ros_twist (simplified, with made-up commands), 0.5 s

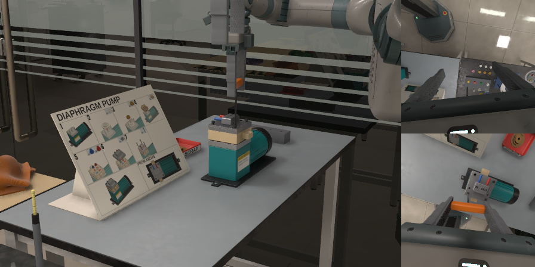R 487 -194 288, 0 0 -100, -10 -100 0, 79. L 377 460 532, 0 0 -100, 0 100 0, 128. Base. Camera 198 1347 640, 24 -93 -30, -97 -25 0

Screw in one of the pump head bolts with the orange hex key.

right_twist: {linear: {x: 0.000, y: 0.000, z: 0.000}, angular: {x: 0.00, y: 0.00, z: 2.06}}
right_gripper: {position: 0.069}
left_twist: {linear: {x: 0.000, y: 0.000, z: 0.000}, angular: {x: 0.00, y: 0.00, z: 0.00}}
left_gripper: {position: 0.128}
cmd_vel: {linear: {x: 0.000, y: 0.000}, angular: {z: 0.000}}
